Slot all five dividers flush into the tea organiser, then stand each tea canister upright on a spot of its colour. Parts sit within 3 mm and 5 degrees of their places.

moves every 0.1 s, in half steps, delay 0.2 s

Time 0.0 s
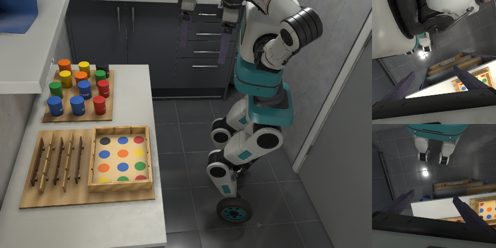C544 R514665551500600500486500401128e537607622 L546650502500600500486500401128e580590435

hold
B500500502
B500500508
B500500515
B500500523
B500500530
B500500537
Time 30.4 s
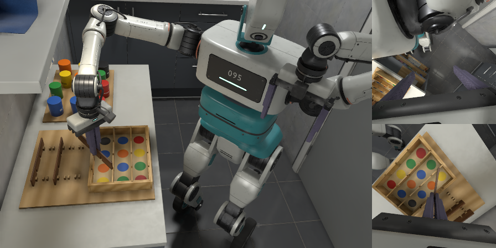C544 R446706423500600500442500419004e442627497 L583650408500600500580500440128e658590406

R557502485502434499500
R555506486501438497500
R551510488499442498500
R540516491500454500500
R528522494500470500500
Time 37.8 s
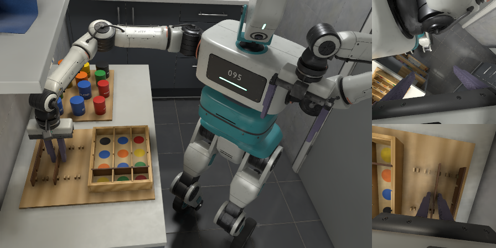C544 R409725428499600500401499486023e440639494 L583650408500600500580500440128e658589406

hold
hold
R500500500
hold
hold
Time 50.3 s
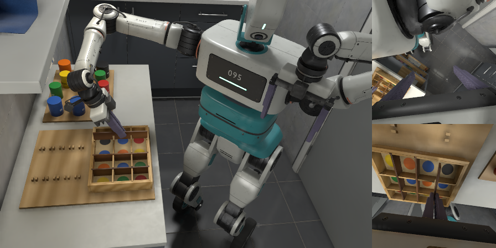C544 R462711449543590507486500599004e440635518 L583650408500600500580500440128e658589406

R499504498499500489500
R499510498500500491500
R500514500
R498512501
R496510500500500504500
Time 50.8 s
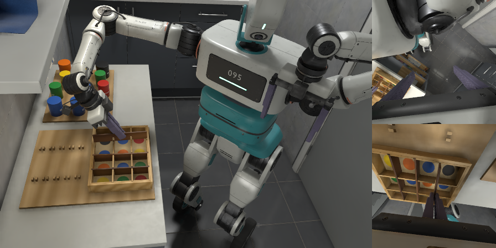C544 R462713449548587506486500599004e439637517 L583650408500600500580500440128e658589406

R497512499499500507500
R499516498499500507500
R500526500500500504500
R500534500500500504500
R500530500
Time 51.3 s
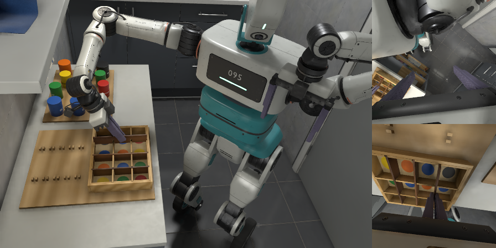C544 R462717449544589506486500599004e439637517 L583650408500600500580500440128e658589406

R500520500
hold
R500502500
hold
hold
R500502500500500500516
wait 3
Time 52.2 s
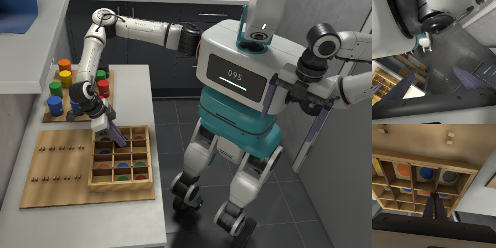C544 R462722449543590506486500599004e439639516 L583650408500600500580500440128e658589406

hold
hold
hold
hold
hold
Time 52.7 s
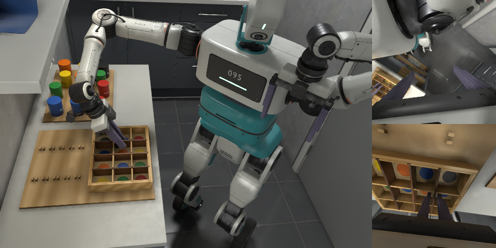C544 R462722449543590506486500599020e439639516 L583650408500600500580500440128e658589406

hold
R500476500e502486504
R497450503
R481432517500498504500
R463426534498494510500
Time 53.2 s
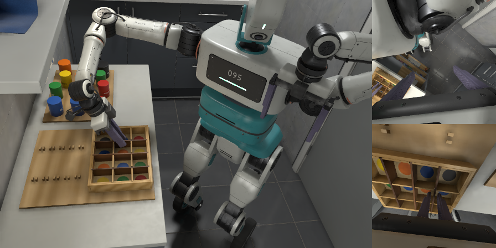C544 R461717449543590506486500599020e440636517 L583650408500600500580500441128e658590406

R443440553498492514500
R428462564497490517540
R422482571498488519540
R419492572498488521540
R419498572497488521540
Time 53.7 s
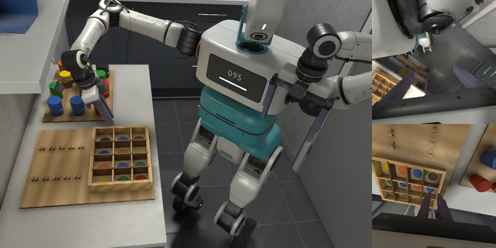C544 R445703464530595506478501598020e443636533 L583650408500600500580500440128e658590406

R417502573496488520540
R417504573496488520529
R418504570494488520500
R422506566496488520500
R429510561495490518500
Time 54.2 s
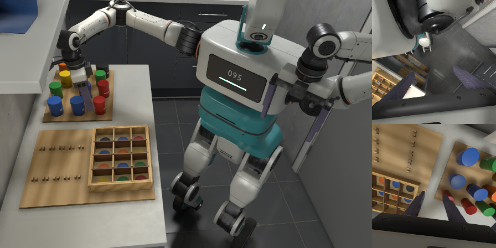C544 R422703484511599503467501594060e449642549 L583650408500600500580500440128e658590406

R445518547495492513500
R463522530498494510500
R482520515
R495516502
hold
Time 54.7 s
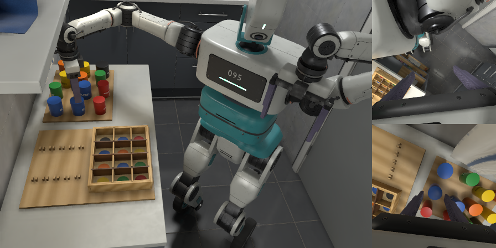C544 R409708495500600500461500592068e454646555 L583650408500600500580500440128e658590406

R500504500
hold
R502502499
hold
hold
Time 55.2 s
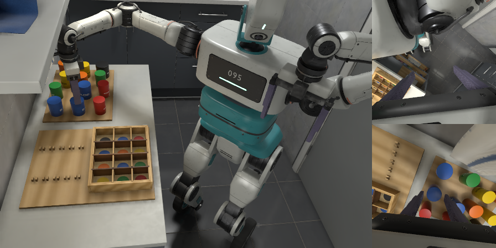C544 R409709495500600500461500592068e454646555 L583650408500600500580500440128e658590406

R500520500
R500540500
R498542501
R498532501
R500518500
hold
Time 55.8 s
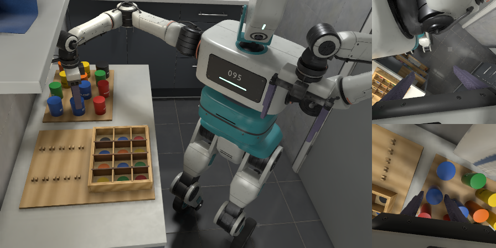C544 R409716495500600500461500592068e454646555 L583650408500600500580500440128e658590406

hold
R500498500498500501473
hold
R500500500500500500500
hold
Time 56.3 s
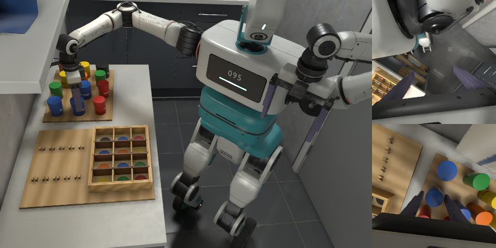C544 R409718495500600500461500592068e454647556 L583650408500600500580500440128e658590406

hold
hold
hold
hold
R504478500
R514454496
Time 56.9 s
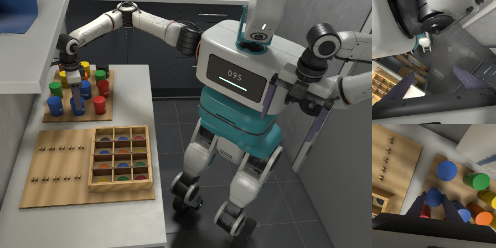C544 R409718495500600500461500592053e454647556 L583650408500600500580500440128e658590406

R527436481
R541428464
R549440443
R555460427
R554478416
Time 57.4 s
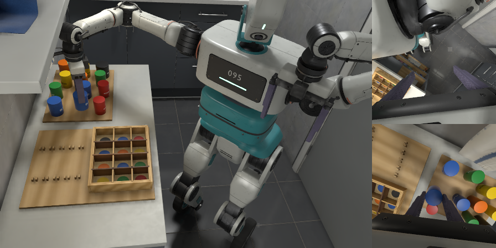C544 R418702487499600500461500592054e452645554 L583650408500600500580500440128e658589406

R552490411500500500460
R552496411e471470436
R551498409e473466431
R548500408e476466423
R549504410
